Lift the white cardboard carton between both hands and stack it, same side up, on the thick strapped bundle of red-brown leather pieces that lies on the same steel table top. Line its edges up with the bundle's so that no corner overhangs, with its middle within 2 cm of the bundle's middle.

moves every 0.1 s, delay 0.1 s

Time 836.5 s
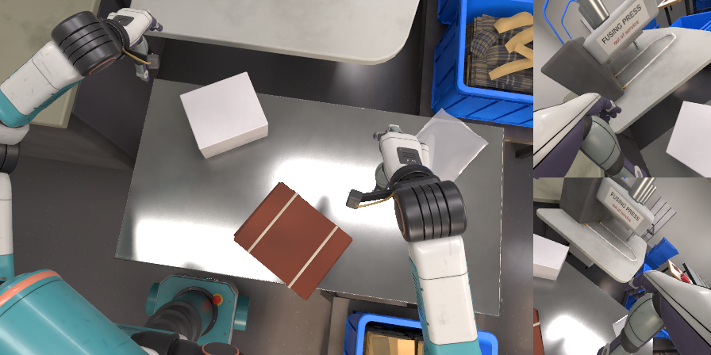C579 R553665292500600500514500599093t515490622i521603619m504605623r487605619l472601598e564645192 L442674354500600500486500401093t515510622i521397619m504395623r487394619l472398598e371663298

hold
Lt507496501i500497499m500499500
Lt534477501i501491496m500490498r500496499
Lt556447489i503477487m500481494r498486493l497496497
Lt553421469i505470479m500465482r497476485l494491493
Lt518411454i505473478m500469481r496470477l491485487
Lt487430459i503485485r497477480l491485485
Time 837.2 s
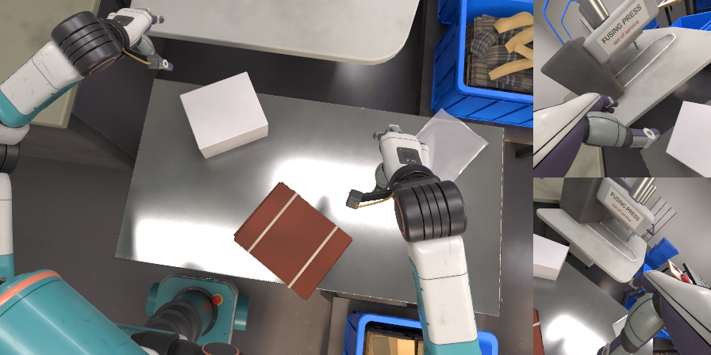C579 R553665292500600500514500599093t515490622i521603619m504605623r487605619l472601598e564645192 L442674354500600500486500401075t570466614i524376608m504376617r486382613l469395596e371663298

Li501493492m501490491
Lt483486494m501494493r499496495
Lt492496500m500495495r499499498
Rt507504501i500503499m500501500 Lr499499498
Rt534523501i501509496m500510498r500504498 Lr500499499
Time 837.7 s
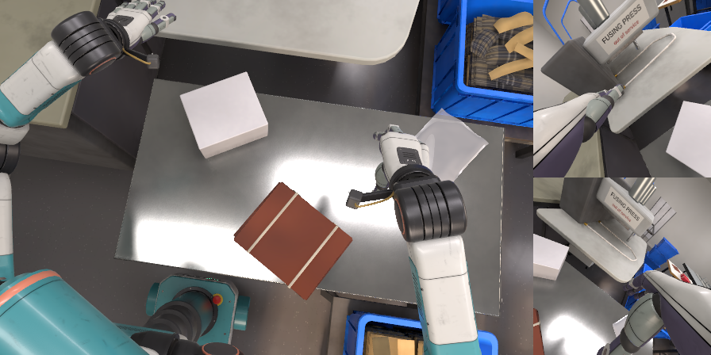C579 R553665292500600500514500599093t515490622i521603619m504605623r487605619l472601598e564645192 L442674354500600500486500401026t557397574i527360592m505352598r483359594l460380581e371663298

Rt556553489i503523487m500522492r498514493l497504497 Lt501500500
Rt553579469i505530479m500532485r497523486l494509493 Lt501500500
Rt518589454i505527478m501531481r496529478l491515487
Rt488570459i503515485l491515485 Lt498499500r500500499
Ri501507492m500510491 Lt499500500r500501500
